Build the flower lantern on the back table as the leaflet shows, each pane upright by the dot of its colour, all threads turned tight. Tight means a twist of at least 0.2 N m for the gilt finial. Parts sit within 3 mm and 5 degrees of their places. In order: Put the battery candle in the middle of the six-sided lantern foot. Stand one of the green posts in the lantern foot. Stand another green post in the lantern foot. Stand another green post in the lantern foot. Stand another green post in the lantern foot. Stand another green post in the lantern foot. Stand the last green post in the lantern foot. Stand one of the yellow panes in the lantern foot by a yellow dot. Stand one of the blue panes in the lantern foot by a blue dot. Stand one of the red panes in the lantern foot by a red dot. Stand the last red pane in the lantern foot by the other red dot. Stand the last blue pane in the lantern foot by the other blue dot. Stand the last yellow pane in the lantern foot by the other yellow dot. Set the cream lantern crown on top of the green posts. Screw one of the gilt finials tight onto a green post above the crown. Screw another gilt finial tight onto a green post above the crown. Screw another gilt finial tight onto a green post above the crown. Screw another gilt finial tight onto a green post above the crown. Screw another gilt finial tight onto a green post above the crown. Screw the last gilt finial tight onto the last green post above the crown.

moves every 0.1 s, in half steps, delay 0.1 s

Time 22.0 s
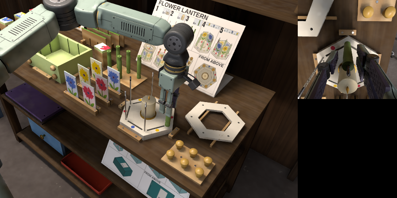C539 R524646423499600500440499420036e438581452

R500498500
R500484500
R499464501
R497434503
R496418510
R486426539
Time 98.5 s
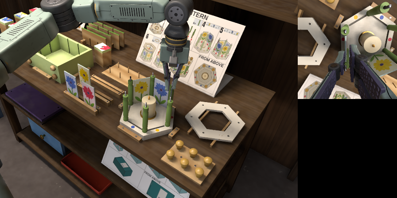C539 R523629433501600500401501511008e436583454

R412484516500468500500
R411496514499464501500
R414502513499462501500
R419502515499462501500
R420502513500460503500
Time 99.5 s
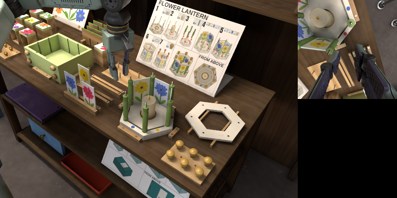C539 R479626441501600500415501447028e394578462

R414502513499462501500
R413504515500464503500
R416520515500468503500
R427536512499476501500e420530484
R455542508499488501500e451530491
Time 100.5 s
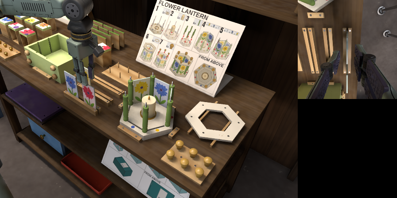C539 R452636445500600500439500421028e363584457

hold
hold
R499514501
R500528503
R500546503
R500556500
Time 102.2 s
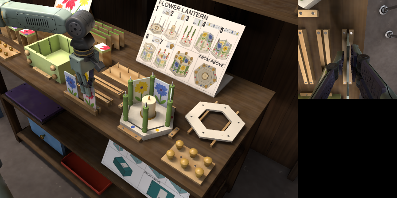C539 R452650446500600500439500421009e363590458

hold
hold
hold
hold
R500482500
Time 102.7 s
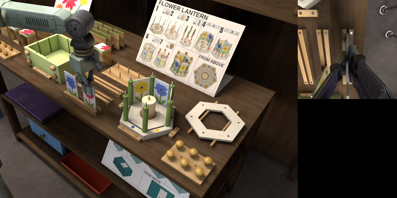C539 R452650446500600500439500421003e363590458

R500462500
R500436500
R500416500
R500398500
R500396500
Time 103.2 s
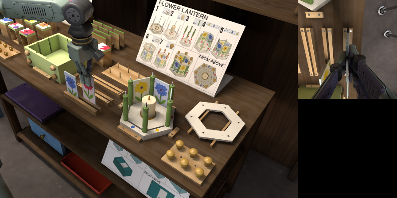C539 R452639446500600500439500421003e363584457

R507392498
R517398496501502501500
R531420493501512501500
R542446490500522500500
R545470490499530501500
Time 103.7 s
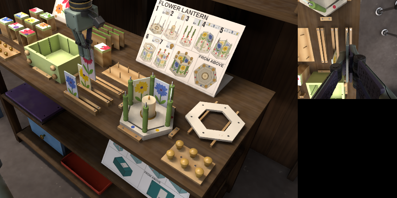C539 R454612445500600501438501421003e368570455

R542484493500536500500
R539492493500538500500
R538496491500538500500
R537500493500536500500
R537502493501538499500e530486500
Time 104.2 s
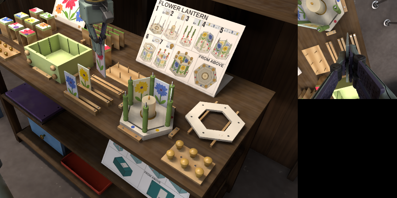C539 R467605442499600500415499447003e382570459

R535502491501538499500e528480496
R535498491500536500500
R537500493499536499500
R537500493499538499500
R538500491500538500500
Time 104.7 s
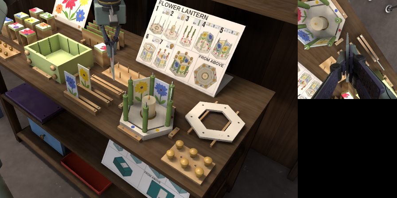C539 R476606440500600500402500479003e391569459

R541502491500536500500
R542512490501532499500
R538522491501528499500
R525530493
R510532498500504500500
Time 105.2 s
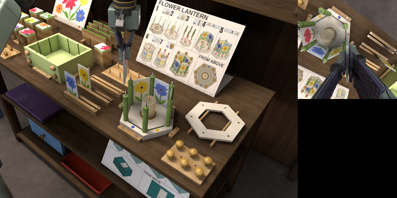C539 R487608438500600500401500511003e403572460

R503522500
hold
R500500500
hold
hold
R500510500499502499500e492498500
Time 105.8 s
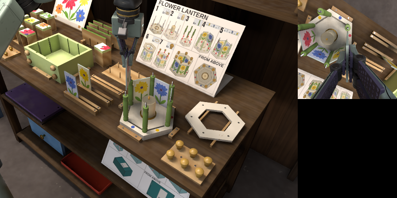C539 R488613438500600500401500512003e404574461

R497522500e486496501
R497538500e484494499
R500550500e487504502
R500564500
R500576500
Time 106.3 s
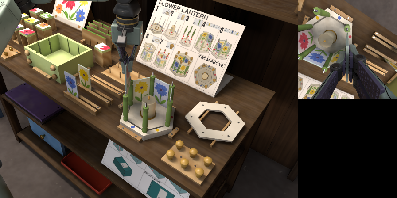C539 R488620438500600500401500513003e402574461

R500578500
R500574500
R500558500
R500546500
R499530501
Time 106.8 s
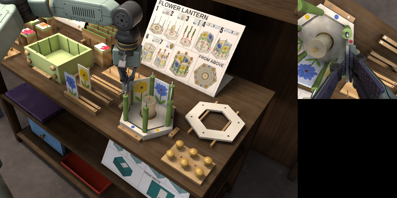C539 R488639438500600500401500513003e401583463

R499520499
R500510500
hold
hold
hold
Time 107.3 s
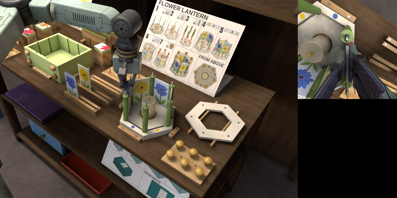C539 R488644438500600500401500513003e401585464

R500506500
R500512500500500500510
R499510499500500500503
hold
R500500500
hold
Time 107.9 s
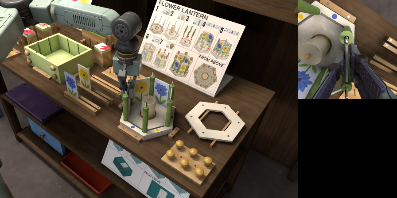C539 R488646438500600500401500513008e401586464

R500492500
R500482500
R500474500
R500476500
R500476500
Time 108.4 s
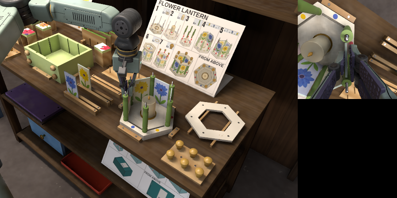C539 R488643438500600500401500513008e401584463

R500474500
R500474500
R500474500
R499460501
R490446505500498500500
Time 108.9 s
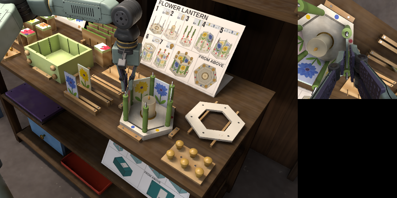C539 R488636438500600500401500513008e401581463

R465450514500486500500
R443464524500474500520
R432482530500466500500
R432496527500464500500
R437502524499464501500
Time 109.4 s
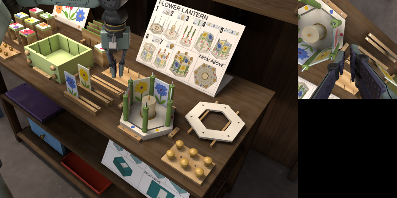C539 R477625442501600500400501497013e389576461

R440502524499462501500
R440502527500462503500
R442502525501462501500
R443502524500462500500
R443500524500462500500
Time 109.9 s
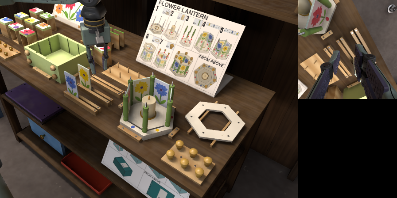C539 R463626448500600500406500466028e371575458

R442500525499462501500
R440502524499462501500
R436502525499462501500
R435504527500464503500
R435520527501470501500
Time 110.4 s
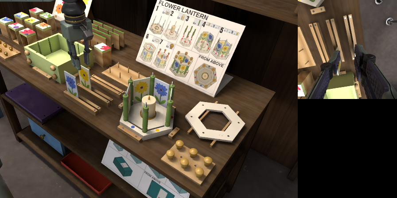C539 R445626455501600500426500433028e355574451

R441538522500476500500
R462544514500486500500
R485538508
R497522503
hold
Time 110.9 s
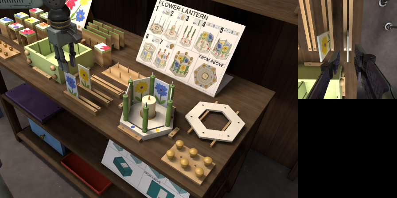C539 R433634460501600500440500420028e344579445

hold
hold
R501512499
R500528497
R500548497
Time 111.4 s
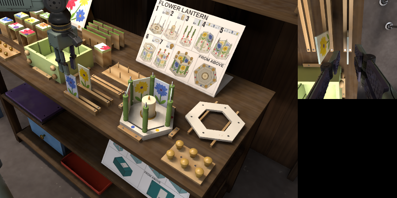C539 R433637460500600500439500421028e344579445

R500558500
R500552500
R500536500
R500518500500500500500
hold
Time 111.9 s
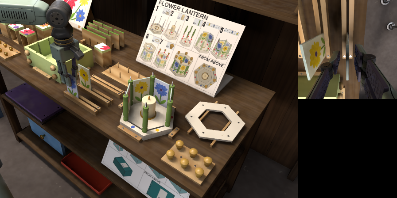C539 R433649460500600500439500421028e343585446

hold
R500500500500500500472
hold
hold
hold
hold
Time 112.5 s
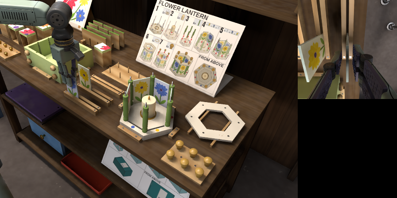C539 R433650460500600500439500421021e344585447

hold
hold
hold
hold
hold
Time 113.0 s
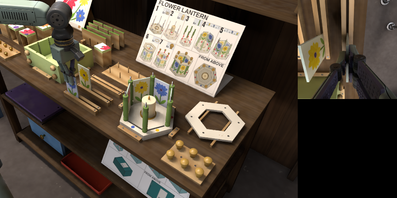C539 R433650460500600500439500421003e344585447

R500482500
R500460500
R500430500
R500410500
R500396500
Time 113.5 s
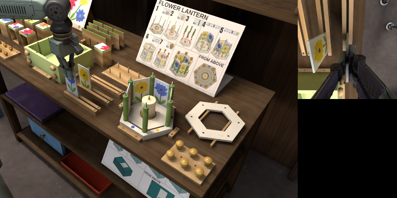C539 R433641460500600500439500421003e343581446

R501388499
R510386493
R523396486
R551418471
R576448453
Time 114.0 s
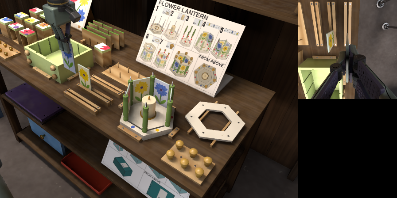C539 R435613458500600500439500421003e347568443

R591476442
R597492439e594494543
R597500439e599504543
R598502441e604508538
R599500436e612508532
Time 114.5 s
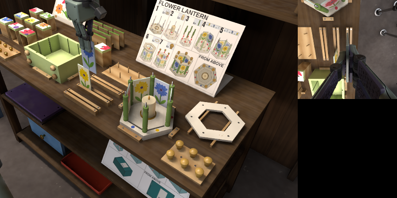C539 R458605444499600500439500421003e370561452

R598500438e610498517
R597500439e612502511
R595502441e615514508
R590510444e605510498
R577522451
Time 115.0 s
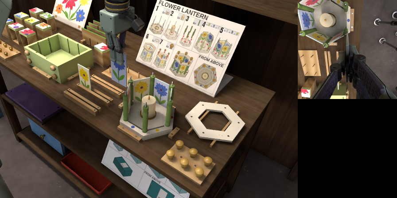C539 R484605428499600500439500421003e401562456

R550530470
R518536489
R501524501
R499508501
hold
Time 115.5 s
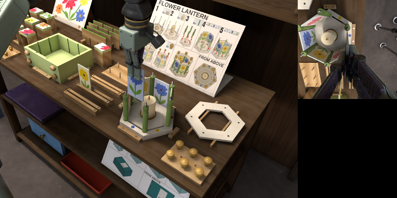C539 R495612421500600500439500421003e413564456

hold
R499510501
R500524500
R500540500
R500550500
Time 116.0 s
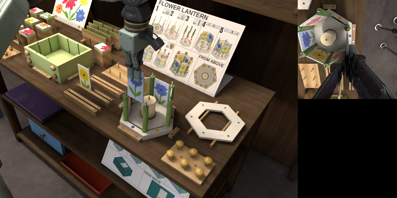C539 R495615421500600500439500421003e413565456

R500564500499500499500
R500576500
R500580500
R500574500
R499560499
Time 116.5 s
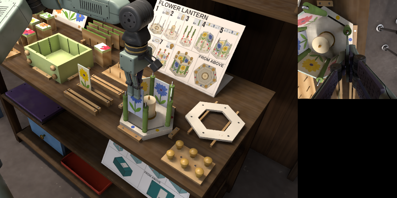C539 R495633421500600500439500420003e413573459

R499544499
R500530500
R500520500
R500510500
hold
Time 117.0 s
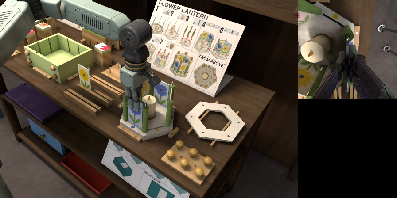C539 R495644421500600500439500421003e414578460

hold
R500506500
R500512500500500500510
R500512500500500500503
hold
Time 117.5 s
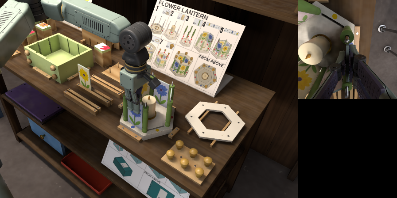C539 R495646421500600499439500421007e414578461

hold
R500498500
R500490500
R500482500
R500476500
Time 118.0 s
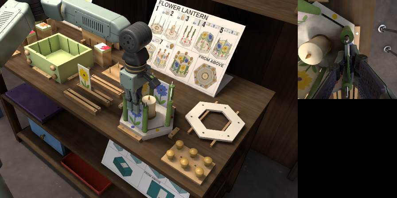C539 R495645421501600500439500421008e414578461

R500476500
R500476500
R500478500
R500476500
R500472500
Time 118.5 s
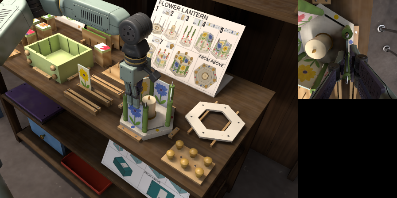C539 R495639421501600500439500420008e413575460

R499464501
R495454506
R476450526
R454456547500500500520
R436474564
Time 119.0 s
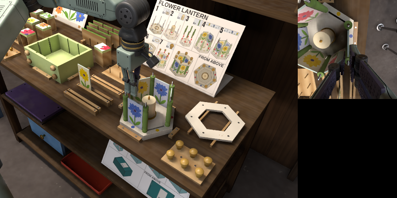C539 R493629423501600500439500421008e410571459

R428492572
R425502575
R425504575
R422502575
R422502575
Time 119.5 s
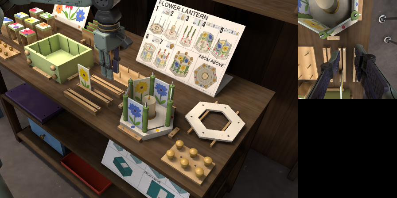C539 R472626444501600499439500421028e386573460

R424502577
R427502574
R424502577
R427506574
R435522565
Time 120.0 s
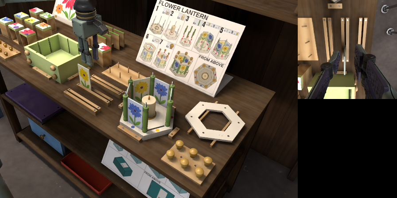C539 R452626464501600499439500421028e364578456

R447538552
R467544533
R488536513501500501500
R499522501
hold
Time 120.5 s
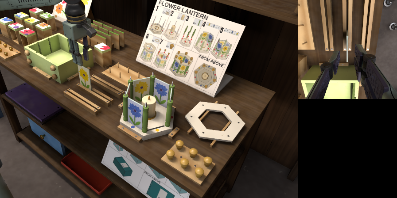C539 R442635473501600499439500421028e354584453

R500500500
hold
R501502501
R503514500
R501528499501498501500
R501546499e499528504
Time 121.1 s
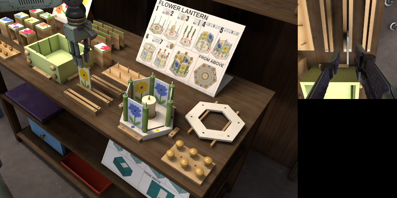C539 R443638473500600500439500421028e355585453

R501556499500500500500
R500550500
R499536501
R500518500
hold
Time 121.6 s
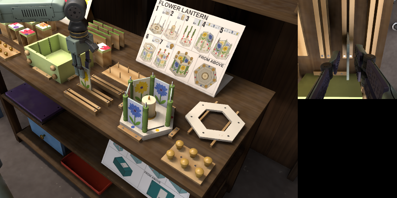C539 R443649473500600500440500420028e354592454

hold
R500500500500500500472
hold
hold
hold
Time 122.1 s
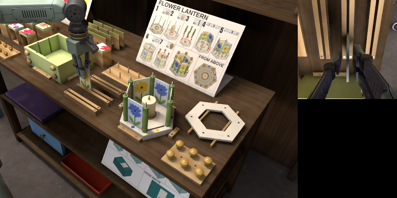C539 R443650473500600500440500420017e354592454

hold
hold
hold
hold
hold
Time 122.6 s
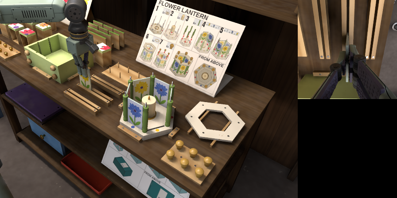C539 R443650473500600500440500420003e354592454

hold
R500482500
R500460500
R500432500
R500412500
R500398500
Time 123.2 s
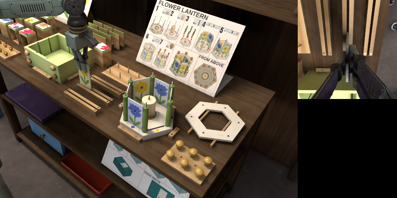C539 R443642473500600500440500420003e355588454

R501392499
R508388494
R519396485499498501500
R544418467500488500500
R567446450500478500500
